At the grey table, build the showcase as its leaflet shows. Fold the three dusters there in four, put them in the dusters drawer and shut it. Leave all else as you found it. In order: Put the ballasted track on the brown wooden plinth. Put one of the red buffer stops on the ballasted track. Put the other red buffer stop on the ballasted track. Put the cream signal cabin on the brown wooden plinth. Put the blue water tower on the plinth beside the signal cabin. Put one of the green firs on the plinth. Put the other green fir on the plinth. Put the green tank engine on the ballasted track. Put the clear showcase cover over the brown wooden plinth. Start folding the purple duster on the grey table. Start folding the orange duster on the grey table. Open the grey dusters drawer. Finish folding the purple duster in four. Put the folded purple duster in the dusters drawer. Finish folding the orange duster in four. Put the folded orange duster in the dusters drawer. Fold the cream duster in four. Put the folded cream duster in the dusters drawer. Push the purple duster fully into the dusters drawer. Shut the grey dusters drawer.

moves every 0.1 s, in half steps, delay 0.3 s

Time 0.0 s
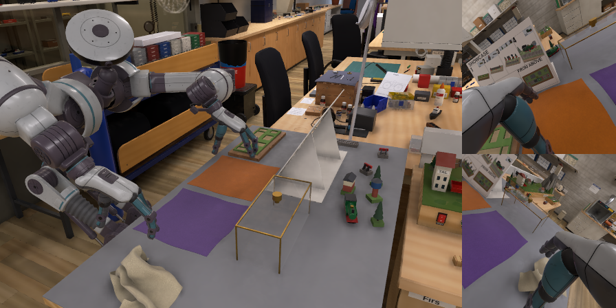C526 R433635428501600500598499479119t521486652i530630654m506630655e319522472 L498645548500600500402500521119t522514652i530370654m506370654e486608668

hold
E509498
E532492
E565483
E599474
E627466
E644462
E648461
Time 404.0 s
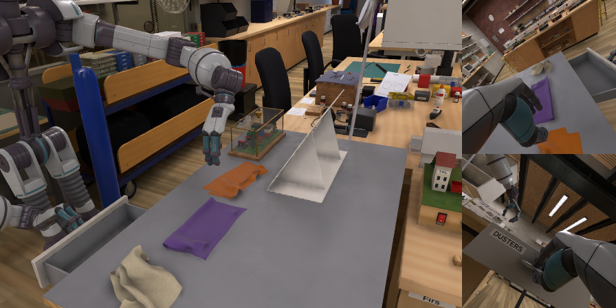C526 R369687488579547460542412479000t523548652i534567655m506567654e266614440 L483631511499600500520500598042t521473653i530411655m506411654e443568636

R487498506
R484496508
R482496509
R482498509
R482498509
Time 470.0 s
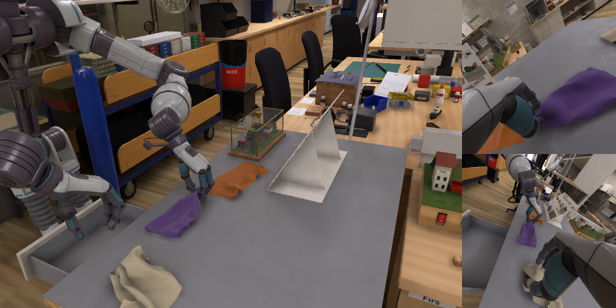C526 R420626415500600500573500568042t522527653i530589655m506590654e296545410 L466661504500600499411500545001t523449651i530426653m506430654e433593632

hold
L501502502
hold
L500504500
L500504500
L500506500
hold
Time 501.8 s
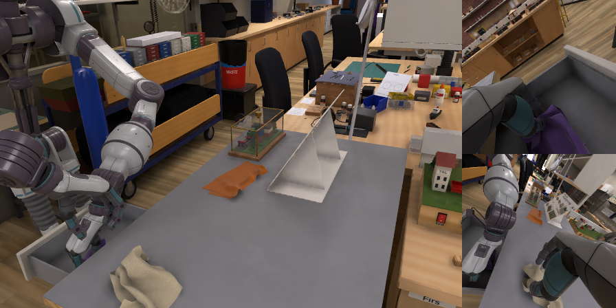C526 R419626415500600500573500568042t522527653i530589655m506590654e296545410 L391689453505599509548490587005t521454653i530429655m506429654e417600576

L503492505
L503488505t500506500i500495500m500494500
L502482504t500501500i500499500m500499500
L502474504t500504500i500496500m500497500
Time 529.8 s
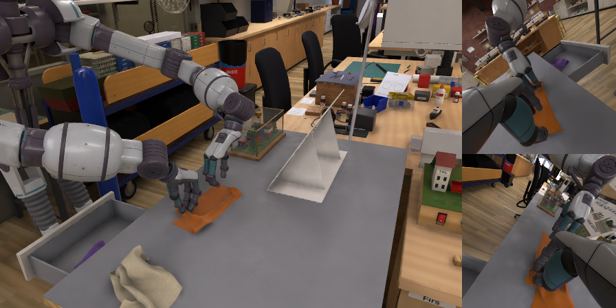C526 R460661486501600500560499580001t521544654i529568655m505564655e344572433 L484655517500600501552499585039t521472653i530412655m506412654e440578626

Rt501513496i499494497m501496498
Rt502521493i499490495m501494497
R497510499t503526491i499486494m501492496
hold
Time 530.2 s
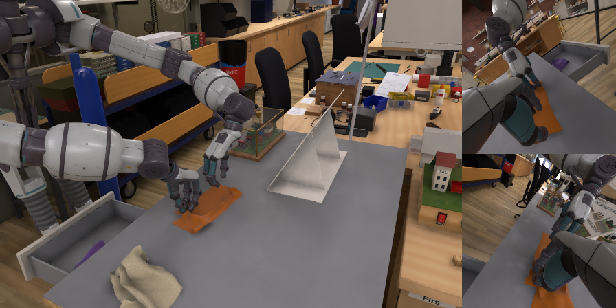C526 R460661486501600500560499580000t521545654i530564654m506562655e345572433 L484655517500600501552499585039t521472653i530412655m506412654e440578626

hold
hold
hold
R500498500
R498492501
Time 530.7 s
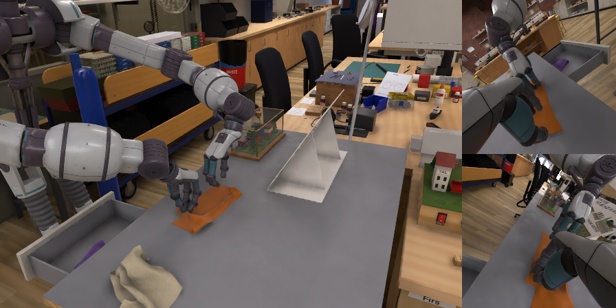C526 R460661486501600500560499580000t521548653i529563654m506562655e345572433 L484655517500600501552499585039t521472653i530412655m506412654e440578627

R498484501
R499476498
R499472498
R500474500
R500484500
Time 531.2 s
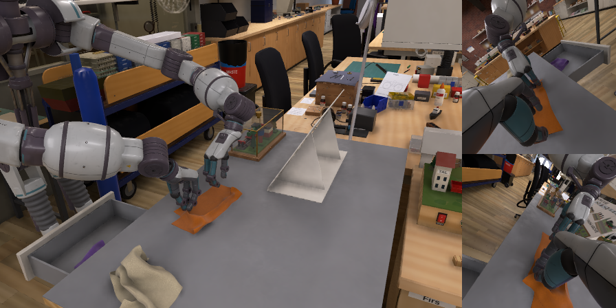C526 R460658486501600500560499580000t521553652i529563654m506559653e344570432 L485655517500600501552499585039t521472653i530412655m506412654e440578627

hold
hold
Rt503514495i500489495m500499498
Rt503513495m500500499
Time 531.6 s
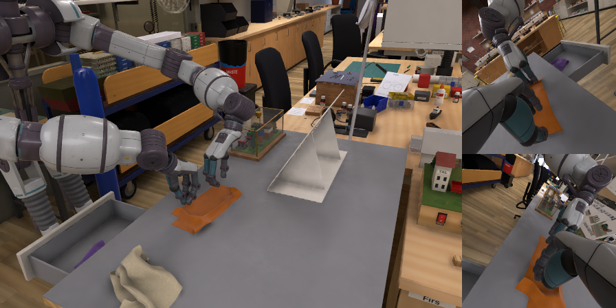C526 R460654486501600500560499580000t520553652i529564655m506559653e344569431 L485654517500600500552499585039t521472653i530412655m506412654e440578627

Rt502508497i500493497m500501500
R498502501t501505498i500495498m500502500
Rt501500499i500499499m500504501
R496502500t500497500i500502500m499505501
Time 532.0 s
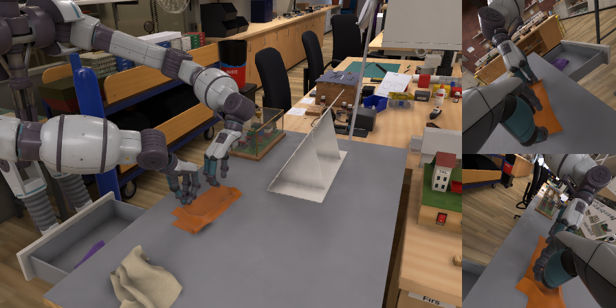C526 R460654486501600500560499580000t521553652i530564654m506561653e344569431 L485655517500600501552499585039t521472653i530412655m506412654e440578627

R494502501t500490501i501508501m499510502
R494502501t500493501i501506501m500506501
R494502501t500492501i500507501m500507501
R496500500t500497501i499503500m500503500
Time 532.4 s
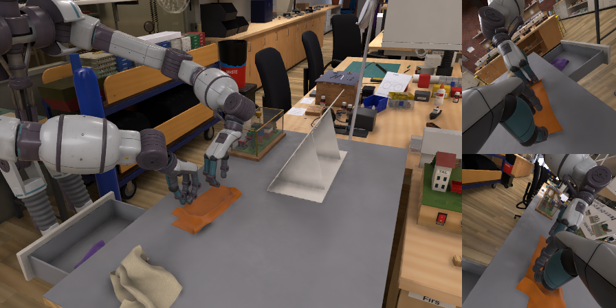C526 R459654486501600500560499580000t520549652i531567655m505567654e343569431 L485655517500600501552500585039t521472653i530412655m506412654e440578627

R496502500t501495501i499505500m500505500
R496502500t501493500i499507499m500507499
R495504498t501491500i500509500m501510500
R495504498t500490500i500510500m501511500
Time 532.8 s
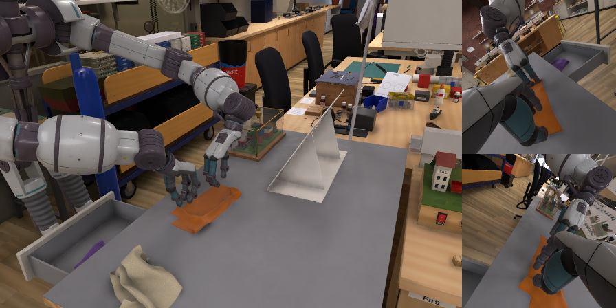C526 R458654486501600500560499580013t521541653i531575655m505574655e342569431 L485655517500600501552500585039t521472653i530412655m506412654e440578627

R496504500i500507500
R497504499t500496500
R497506499
R499508498
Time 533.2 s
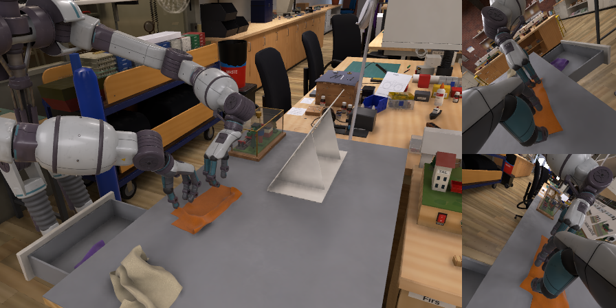C526 R457655486501600500560499580033t521531653i530585655m506585655e341569430 L485655517500600501552499585039t521472653i530412655m506412654e440578627

hold
hold
hold
R500502500i499499500m500499500
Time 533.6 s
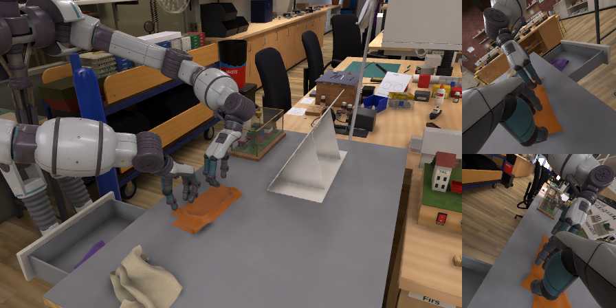C526 R457656485501600500560499580036t521530653i530586655m506586655e341570430 L485655517500600501552499585039t521472653i530412655m506412654e440578627

R500506500e505496502
R501510502
R501512502m500501500
R498514501501498502500i500501500m500501500
R500514500
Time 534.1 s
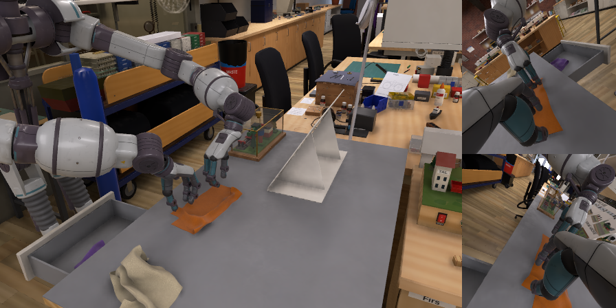C526 R457657485501600500560499580035t521530653i529586655m506586655e342569430 L485655517500600501552499585039t521472653i530412655m506412654e440578626

R502510499
R501508502
hold
hold
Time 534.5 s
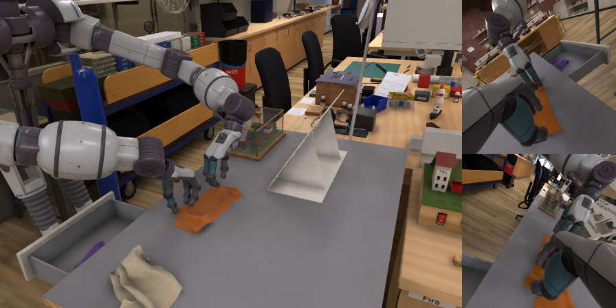C526 R457659485500600501559499580036t521530653i529586655m506586655e342571431 L485655517500600501552499585039t521472653i530412655m506412654e440578626

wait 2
R500502500
R504506498
R507510497
R507514497
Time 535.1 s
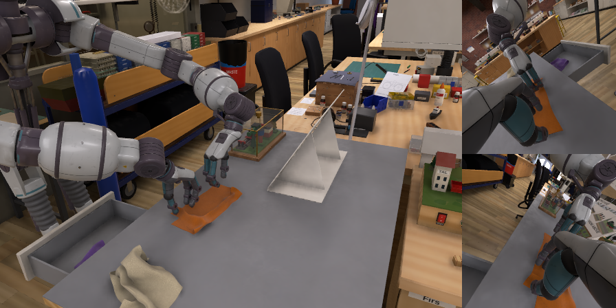C526 R457660486500600501559499580036t521530653i529586655m506586655e342571432 L485655517500600501552499585039t521472653i530412655m506412654e440578626

R505516497
R501516497498500501500
hold
R501512497i501500500
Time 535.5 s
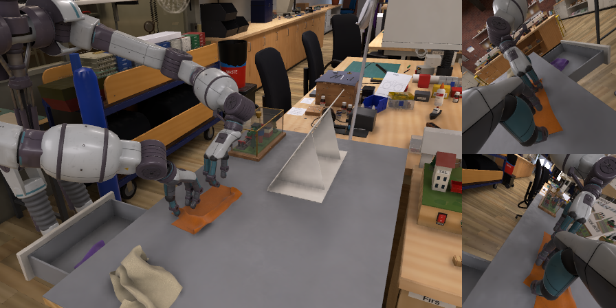C526 R459661485500600501559499580036t522529653i529586655m506586654e343573433 L485655517500600500552499585039t521472653i530412655m506412654e440578626

Rm499501501
R498510496
R498508496t500501500i500501500
Rm500502501 L502498499
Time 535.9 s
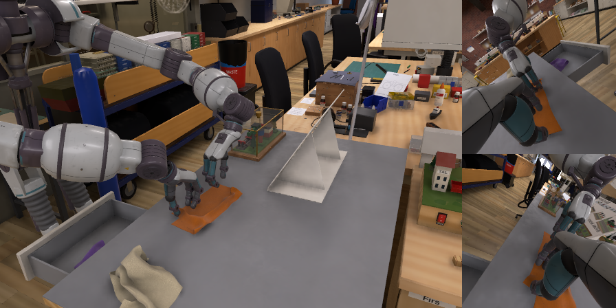C526 R459661485500600501560500580035t522529653i530586654m506585654e344573433 L484655518500600501552500585039t521472653i530412655m506412654e440579626

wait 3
Rt500502501i500500501m500500501
Rt500505500i500496500m500496500
hold
Rt500506500i500494500m500495500
